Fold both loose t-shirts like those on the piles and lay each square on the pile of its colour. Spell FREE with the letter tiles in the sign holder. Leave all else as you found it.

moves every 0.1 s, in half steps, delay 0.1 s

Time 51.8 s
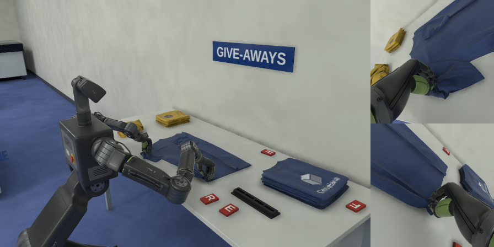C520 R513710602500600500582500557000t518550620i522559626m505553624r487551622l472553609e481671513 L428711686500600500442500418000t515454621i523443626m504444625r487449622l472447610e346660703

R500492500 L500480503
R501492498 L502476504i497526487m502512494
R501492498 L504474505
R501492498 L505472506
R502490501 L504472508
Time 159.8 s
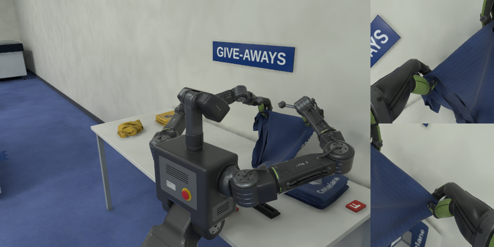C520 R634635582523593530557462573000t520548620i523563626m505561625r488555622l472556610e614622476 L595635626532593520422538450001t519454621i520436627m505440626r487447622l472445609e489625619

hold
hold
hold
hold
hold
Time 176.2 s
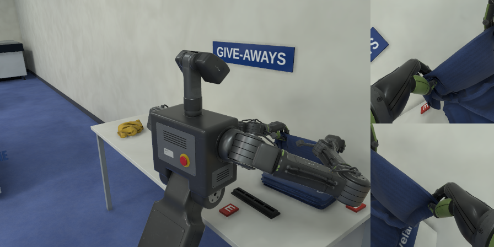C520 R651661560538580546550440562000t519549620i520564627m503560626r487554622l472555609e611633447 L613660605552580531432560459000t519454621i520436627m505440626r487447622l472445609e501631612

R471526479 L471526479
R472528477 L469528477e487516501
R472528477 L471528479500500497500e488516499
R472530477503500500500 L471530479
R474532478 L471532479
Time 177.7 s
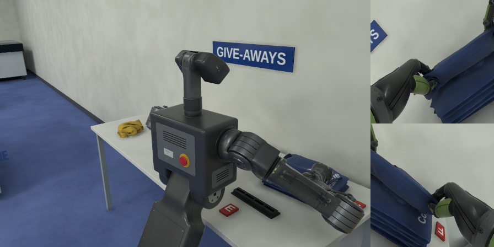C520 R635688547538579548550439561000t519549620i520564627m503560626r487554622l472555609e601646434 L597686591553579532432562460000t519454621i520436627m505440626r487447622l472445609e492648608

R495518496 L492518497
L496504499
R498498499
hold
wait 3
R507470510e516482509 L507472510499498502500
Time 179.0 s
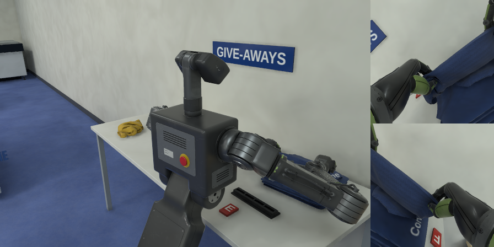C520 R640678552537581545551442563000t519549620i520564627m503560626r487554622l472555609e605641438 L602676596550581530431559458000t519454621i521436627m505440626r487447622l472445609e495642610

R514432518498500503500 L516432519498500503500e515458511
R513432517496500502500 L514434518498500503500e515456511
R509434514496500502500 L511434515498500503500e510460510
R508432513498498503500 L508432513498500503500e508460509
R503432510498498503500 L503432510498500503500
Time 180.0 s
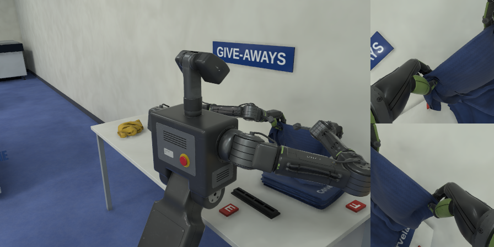C520 R645643558532586540553449567000t519549620i519564627m503560626r487554622l472555609e613623445 L607642602544586527427551456001t519454621i522436627m505440626r487447622l472445609e500621615

R494432501496500502500 L495432504498498503500
R494430501496500502500 L493432502498498503500
R493430502496500502500e507464520 L493432502498500503500
R493432502498500503500e506466519 L493432502498500503500
R492432501498500503500e506466519 L492432501498500503500
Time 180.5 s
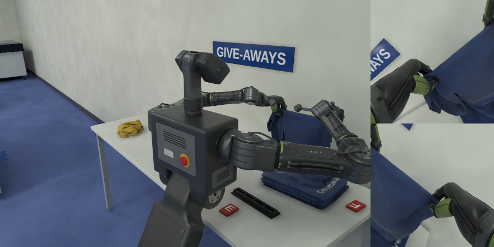C520 R644626558530588537555452569000t519549620i519564627m503560625r487554622l472555609e615615448 L606624603541588525425548454001t519454621i522436627m505440626r487447622l472445609e501610616

R491432498496500502500 L492432501498500503500t502466478
R490434497495500504500 L490434500496500505500e505458494
R488426499498500503500 L490426497498500503500
R490430497496500502500 L488430499498500503500
R488432496496500502500 L488434499498500503500
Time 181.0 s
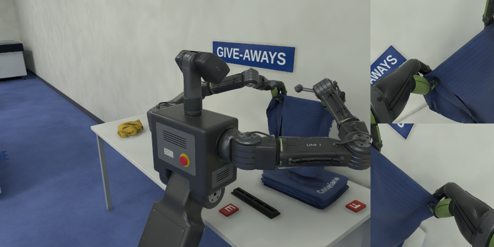C520 R643608558527590534556456570000t519549620i519564627m503560625r487554622l472555609e616605453 L604606602537590523424544453001t519454621i522436627m505440626r487447622l472445609e502598614

R485430497496500502500 L488432496499500504500
R486432495496500502500 L486430495499500504500
R485430494496500502500 L484428495498498503500
R483430493498500503500 L483430493498500503500
R480430490498500503500 L482430491498500503500
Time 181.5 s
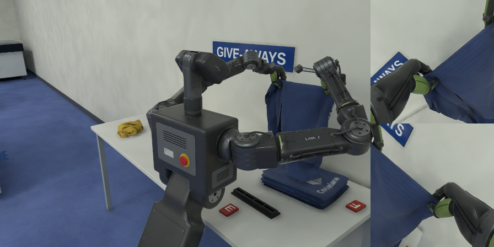C520 R640590557525592531557460572000t519549620i519564627m503560625r487554622l472555609e616597458 L601588601534592521422540452001t519454621i522436627m505440626r487447622l472445609e504588611

R480434490496500502500 L480434493498500503500e500458483
R486458495 L485458494
hold
R497498500 L497498500
hold
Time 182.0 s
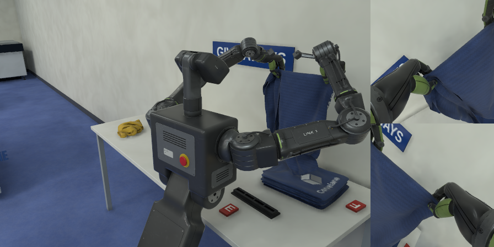C520 R637579555523593529557462573000t519549620i519564627m503560625r487554622l472555609e615590462 L599578599532593520421538451001t519454621i522436627m505440626r487447622l472445609e504580608

hold
hold
hold
R497496498
hold
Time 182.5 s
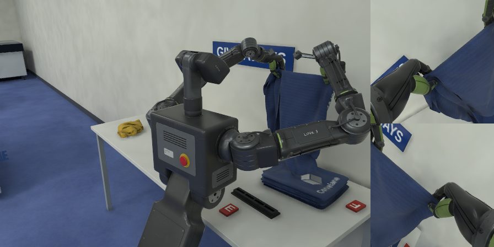C520 R637579555523593529557462573000t519549620i519564627m503560625r487554622l472555609e615590462 L599578599532593520421538451001t519454621i522436627m505440626r487447622l472445609e504580608

R497496500
hold
hold
hold
hold
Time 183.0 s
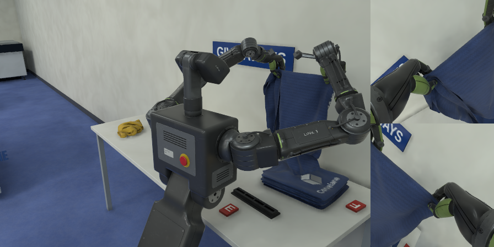C520 R637579555523593529557462573000t519549620i519564627m503560625r487554622l472555609e615590462 L599578600532593520421538451001t519454621i522436627m505440626r487447622l472445609e504580608

hold
hold
B499501500
B498504500
B495509499
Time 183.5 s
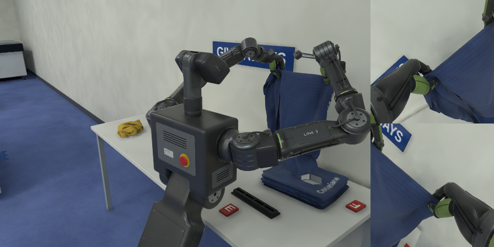C520 R637579555523593530557462573000t519549620i519564627m503560625r487554622l472555609e615590462 L599578600532593520421538451001t519454621i522436627m505440626r487447622l472445609e504580608

B492514498
B489519498
B487523498
B485527498
B483531497
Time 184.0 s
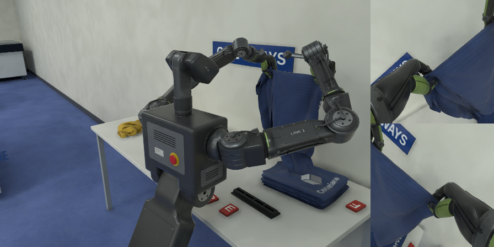C520 R627579558524593529558462572000t519549620i519564627m503560625r487554622l472555609e606590465 L589578602532593520421538452001t519454621i522436627m505440626r487447622l472445609e495580611

B480535497
B478538496
B476542496
B474546496
B472549496
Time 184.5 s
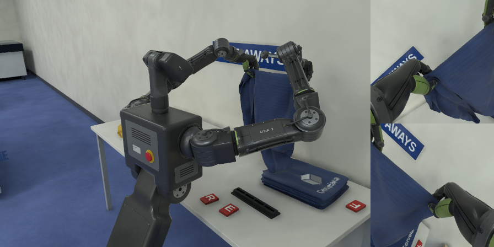C520 R606579563524593529559462572000t519549620i519564627m503560625r487554622l472555609e584590470 L568578608532593519420538453001t519454621i522436627m505440626r487447622l472445609e475580618

B471551495
B470554495
B468557495
B467559495
B466560494
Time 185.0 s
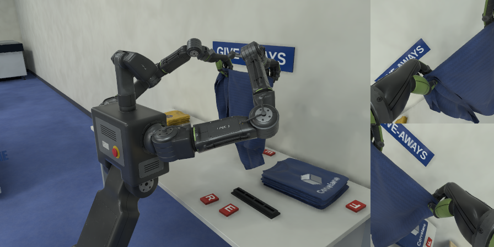C520 R575579572524593529560462571000t519549620i519564627m503560625r487554622l472555609e553590479 L539578618533593519419538454001t519454621i522436627m505440626r487447622l472445609e447580629

B465562494
B464564494
B464565494
B463565494
L496498502 B463566494
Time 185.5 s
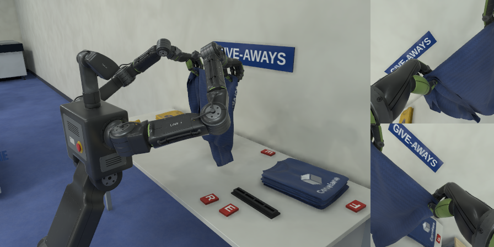C520 R540579583525593528562462569000t519549620i519564627m503560625r487554622l472555609e515590490 L504578629533593518418538456001t520454621i522436627m505440626r487447622l472445609e413580642

B463566494
B463565494
B464565494
B464564494
B465563494
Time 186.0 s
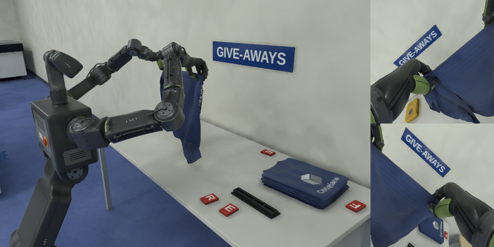C520 R503579595526593528563462568000t519549620i519564627m503560625r487554622l472555609e477590503 L468578642534593517417538458001t520454621i522436627m505440626r487447622l472445609e378580657

B465561494
B466560494
Ri500468486 B468557495
B469555495
B470552495
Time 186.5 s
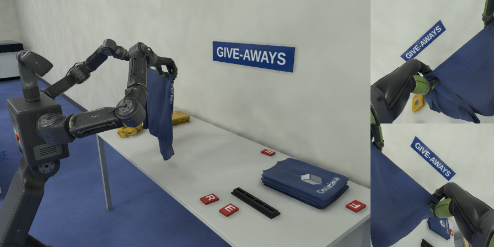C520 R469579606526593527565462566000t519548620i520564627m503560626r487554622l472555609e441590515 L436578654534593516417538460001t520454621i522436627m505440626r487447622l472445609e346580671

B472550495
Rr500498500 B474547496
B476543496
B478539496
B480536497
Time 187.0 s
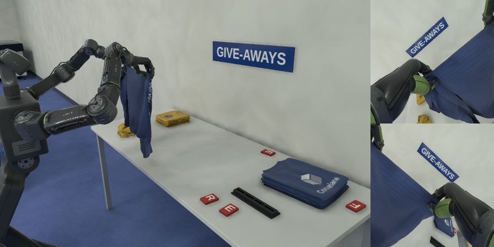C520 R443579616527593526566462565000t519548620i521564627m503560626r487554622l472555609e413590526 L411578665535593516416538461001t520454621i522436627m505440626r487447622l472445609e320580683

B482532497
B484528497
B486524498
B489520498
B491515499
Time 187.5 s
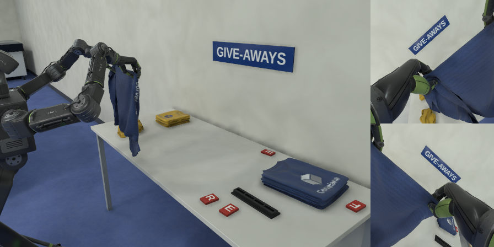C520 R428579623527593526566462565000t519548620i521564627m503560626r487554622l472555609e395590533 L395578671535593515416538462001t520454621i522436627m505440626r487447622l472445609e304580691

B494511499
B496506499
hold
hold
hold
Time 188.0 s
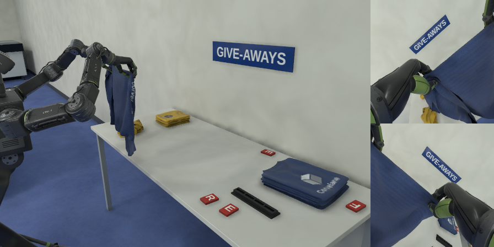C520 R424579624527593526567462564000t519548620i521564627m503560626r487554622l472555609e389590535 L392578673535593515415538462001t520454621i522436627m505440626r487447622l472445609e299580694

hold
hold
hold
L494498501
hold
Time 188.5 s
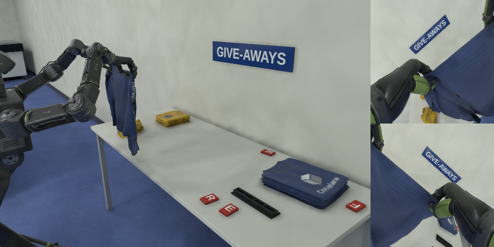C520 R424579623527593526567462564000t519548620i521564627m503560626r487554622l472555609e389590534 L392578673535593515415538462001t520454621i522436627m505440626r487447622l472445609e299580694

hold
hold
hold
hold
hold
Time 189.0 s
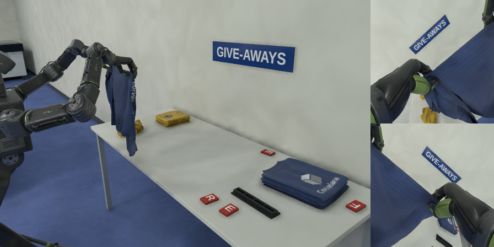C520 R424579623527593526567462564000t519548620i521564627m503560626r487554622l472555609e389590534 L392578672535593515415538462001t520454621i522436627m505440626r487447622l472445609e299580694

hold
hold
hold
hold
hold
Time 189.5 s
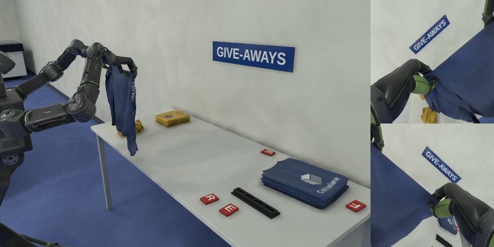C520 R424579623527593526567462564000t519548620i521564627m503560626r487554622l472555609e389590534 L392578672535593515415538462001t520454621i522436627m505440626r487447622l472445609e299580694

R491528506498500503500 L489526505499500502500
R486558509495500504500 L483558510498500506500
R485572514494500505500 L483572513497500508500
R485570514495500506500 L483570513495500506500
R483570513495500506500 L482570511495500506500
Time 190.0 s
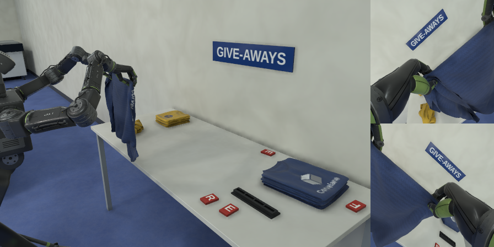C520 R422592625524594523568467566000t519548620i521564627m503560626r487554622l472555609e390594533 L390590674531594514414534462001t520454621i522436627m505440626r487447622l472445609e297586697

R483568510494500505500 L482568511497500508500e486532519
R483568510494500505500 L483568510497500508500
R485568511494500505500e503524500 L481568509497500508500
R485568511494500505500e502518501 L482570511496498509500
R485570511495500506500 L483570513497500508500
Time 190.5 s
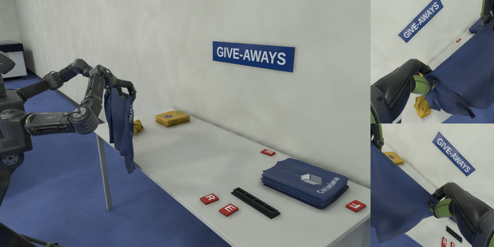C520 R418611628519596518569474567000t519548620i521564627m503560626r487554622l472555609e391602533 L385610677524596511412527461001t520454621i522436627m505440626r487447622l472445609e293596703

R486570512495500506500 L485570511497500508500
R485568511494500505500 L483568510497500508500l501501500
R485568511494500505500 L483570510497500508500
R485570511495500506500 L483570510495500506500e485532511
R485568511495500506500 L482568511495500506500e480528510
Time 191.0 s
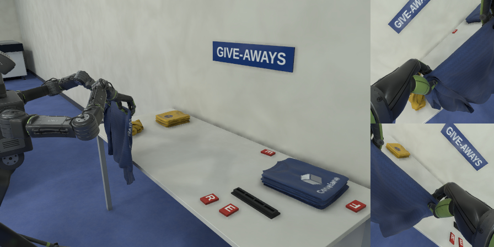C520 R414631631514598513570481568000t519548620i521564627m503560625r487554622l472555609e391609533 L381630679517598508410519460001t520454621i522436627m505440626r487447622l473446609e289606707

R485568511494500505500 L483570510497500508500
R485572511494500505500 L483572510497498508500
R486570512494500505500 L485568511497498508500
R487570511494500505500 L485568511497500508500
R488562509496500505500l500499500 L485564511497500508500
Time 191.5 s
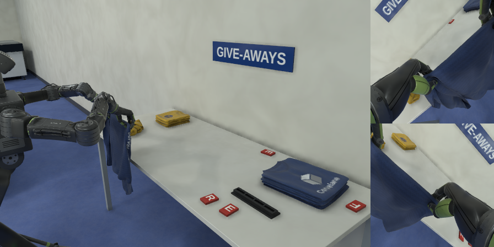C520 R411650634508599508571489569000t519548620i521564627m503560625r487554622l472555609e391616536 L377649682511599505410512459001t520454621i522436627m505440626r487447622l473446609e285615709

R491538506498500503500 L489540505
R494512501 L494512501
hold
hold
hold
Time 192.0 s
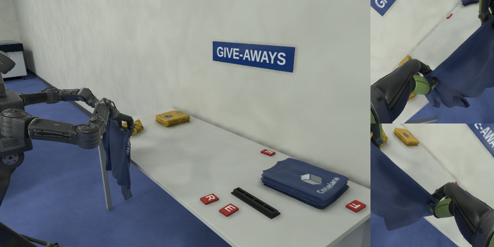C520 R409658635506600506571491570000t519548620i521564627m503560625r487554622l472554609e391620538 L376657683508600504409509459001t520454621i522436627m505440626r487447622l473446609e283619709

hold
L500496500
R501496498
L500496500
hold
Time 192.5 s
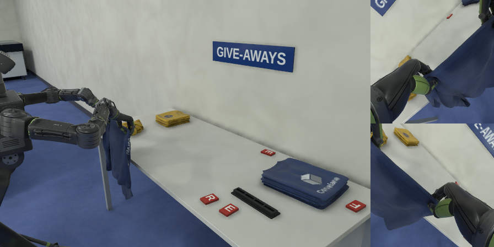C520 R410658635506600506571491570000t519548620i521564627m503560625r487554622l472554609e391620538 L376657683508600504409509459001t520454621i522436627m505440626r487447622l473446609e283619709

hold
hold
hold
hold
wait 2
R497502498e502498501 L497502498e500498500
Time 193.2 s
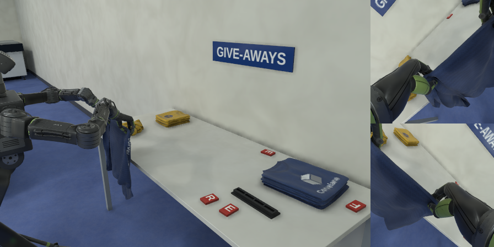C520 R410658635506600506571491570000t519548620i521564627m503560625r487554622l472554609e391620538 L376657683508600504409509459001t520454621i522436627m505440626r487447622l473446609e283619709

R497514498e502510501 L496514499e500510500
R498526499e500528503 L497526500e500528500
R497538500e500538503 L497540500e500540500
R497548500e500544503 L498548499e501546498
R498546499e500546503 L497544500e500544500
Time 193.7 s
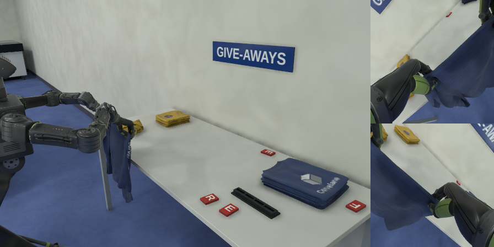C520 R409665635506600506571491570000t519548620i521564627m503560625r487554622l472554609e391625537 L376664683508600504409509459001t520454621i522436627m505440626r487447622l473446609e283624709

R498540499e500544503 L498540499e500544500
R498536499e500542503 L498538499e501542498
R498534499e500538503 L498536499e501540498
R498536499e500538503 L497534500e500538500
R498538499e500540503 L497536500e500540500
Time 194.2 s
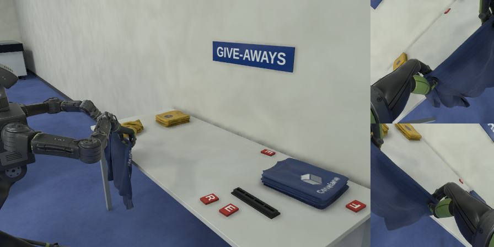C520 R409677635506600506571491570000t519548620i521564627m503560625r487554622l472554609e391636537 L376676683508600504409509459001t520454621i522436627m505440626r487447622l473446609e283636709

R498536499e500540503 L497536500e500540500
R498534499e500538503 L498536499e500538500
R498534499e500538503 L498534499e500538500
R498534499e500538503 L498534499e500538500
R498532499e500536503 L497532500e500536500
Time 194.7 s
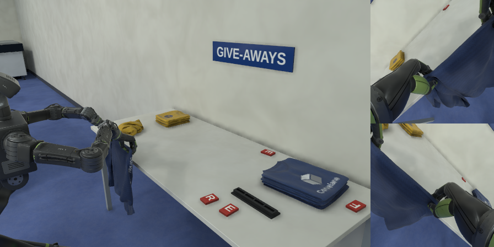C520 R409687635506600506571491570000t519548620i521564627m503560625r487554622l472554609e391647537 L376686683508600504409509459001t520454621i522436627m505440626r487447622l473446609e283646709

R498522499e500532503 L497522500e502530501
R498508499 L497508500
hold
hold
hold
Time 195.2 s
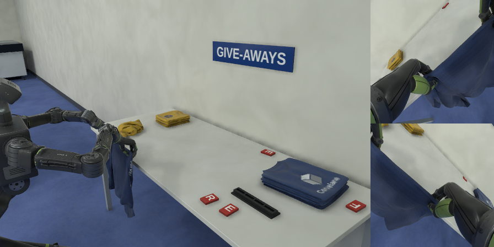C520 R409691635506600506571491570000t519548620i521564627m503560625r487554622l472554609e391653538 L376690683508600504409509459001t520454621i522436627m505440626r487447622l473446609e283652709

hold
hold
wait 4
B504500500
B510500500
B516500500
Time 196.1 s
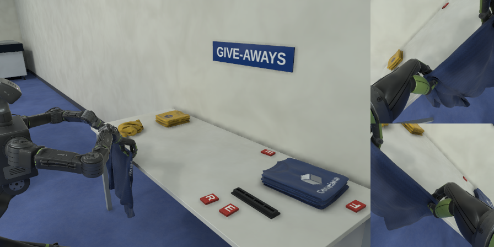C520 R410691635506600506571491570000t519548620i521564627m503560625r487554622l472554609e392653538 L376690684508600504409509459001t520454621i522436627m505440626r487447622l473446609e283652709

B522500500
B529500500
B535500499
B540500499
B544500500
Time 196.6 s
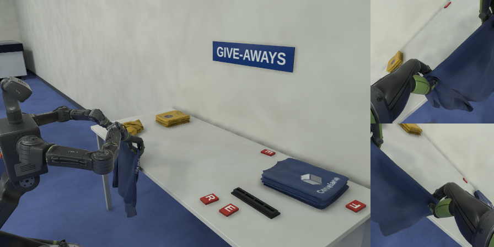C520 R421691642506600506571491570000t519548620i521564627m503560625r487554622l472554609e402653545 L387691691508600504409509459001t520454621i522436627m505440626r487447622l473446609e294652717

B548500500
B552499499
B556499499
B558500500
B560500500
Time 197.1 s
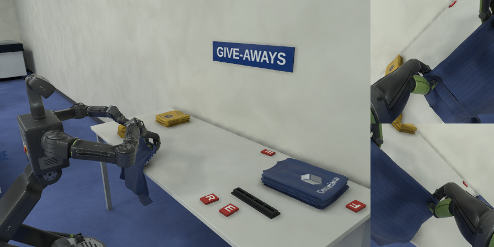C520 R443691657506600506571491569000t519548620i521564627m503560625r487554622l472554609e424653560 L410691706508600504409509459001t520454621i522436627m505440626r487447622l473446609e317652732

R497498500 B561500499
B562500499
L498496499 B562500499
B561500500
B558500500
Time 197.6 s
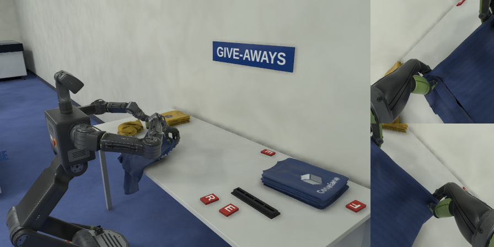C520 R470692675506600506572491569000t519548620i521564627m503560625r487554622l472554609e452653578 L437691724508600504409509459001t520454621i522436627m505440626r487447622l473446609e344652750

B556500500
B553500499
B550500499
B546499499
B541499500
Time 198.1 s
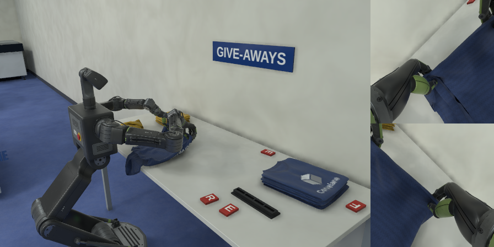C520 R495692692506600506572491569000t519548620i521564627m503560625r487554622l472554609e476653595 L462690741508600504409509459001t520454621i522436627m505440626r487447622l473446609e369652767

B536500500
B530500500
B524500500
B518500500
B512500500
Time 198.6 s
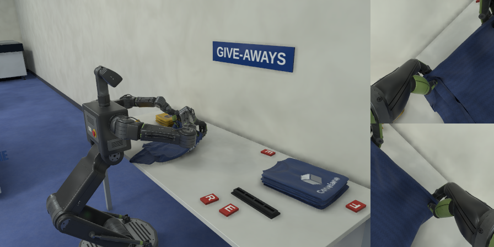C520 R511692702506600506572491569000t519548620i521564627m503560625r487554622l472554609e491653605 L478691751508600504409509459001t520454621i522436627m505440626r487447622l473446609e384652777

B506500500
hold
hold
hold
hold
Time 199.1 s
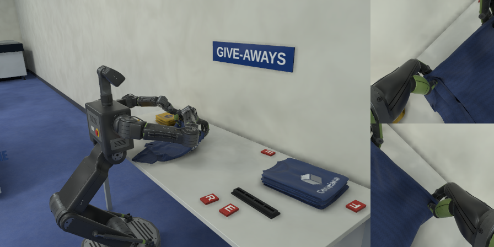C520 R513691704506600506572491569000t519548620i521564627m503560625r487554622l472554609e494653607 L480690753508600504409509459001t520454621i522436627m505440626r487447622l473446609e387652779

hold
hold
hold
R511508508499500502500 L510508507499500502500
R524520518498500503500 L523522517498500503500
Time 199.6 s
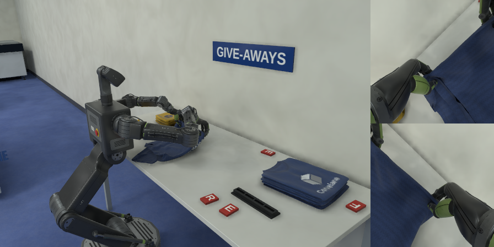C520 R513692704506600506572491569000t519548620i521564627m503560625r487554622l472554609e494653607 L480691753508600504409509459001t520454621i522436627m505440626r487447622l473446609e387652779

R529528521496500505500 L529528521498500506500
R527526520495500504500 L527526520498500506500
R525524516495500504500 L524524515498500503500
R522522514498500503500 L521524515498498503500
R519522514498500503500 L519522514498498506500
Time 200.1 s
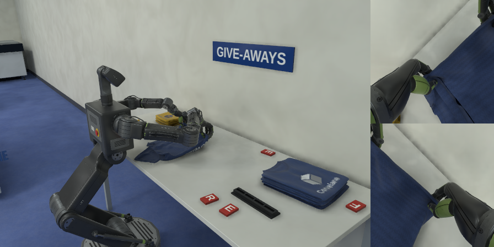C520 R520699709502600502572497570000t519548620i521564627m503560625r487554622l472554609e494655614 L487698758503600501409504459001t520454621i522436627m505440626r487447622l473446609e392655776

R519522514496500505500 L518522513498500506500
R518522513495500504500 L517522510498500506500
R515524511494500505500 L516524512498500506500
R513524509495500506500 L513524509497500508500m500515492
R513524509495500506500 L511524508497500508500
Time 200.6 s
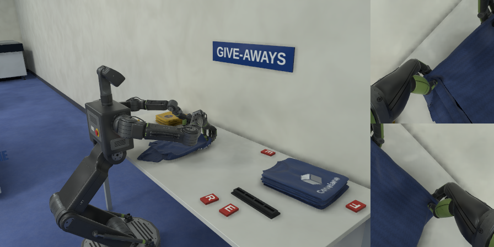C520 R525706712498600498572503570000t519548621i521564627m503560625r487554622l472554609e494657620 L492704761497600499409497459001t520454621i522436627m505440626r487447622l473446609e397657773

R511518508494500505500 L512518507495500506500
R510512507494500505500 L510510507497500508500m500515493
R508504506t500523487i499474490m501489495r500500499l500502500 L508504506t500474486i498525490m500512494r500499500l500498500
R506500505t497503499i500487496m501495498r500504499l500506500 L505500506t497495498i498513496m500505498r500496500l499494500
R505498504t496488503i501495498m501500499r500506499 L505498504t495510502i497505498m500500499r500494500l500493500
